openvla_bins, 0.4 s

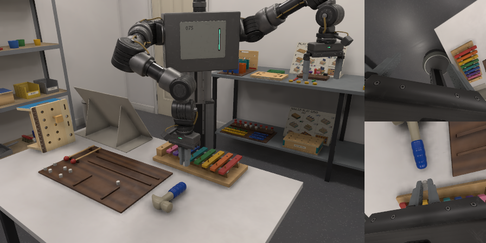R 9 151 1094, 2 93 36, -81 -20 56, 13. L 504 -164 1061, 3 93 36, -99 7 -12, 110. Base. Camera 643, -3 -93 -36

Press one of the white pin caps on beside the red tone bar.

200 121 143 128 128 128 0 128 128 128 128 128 128 255 128 128 128
